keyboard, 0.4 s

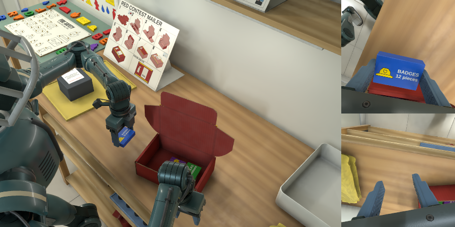R 45 834 467, 17 98 6, -89 13 43, 50. L -168 883 811, -1 100 1, 51 0 86, 73. Base. Camera 997, 0 69 72, 100 0 0

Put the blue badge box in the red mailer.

L> d86 f3 s58 q1 x9
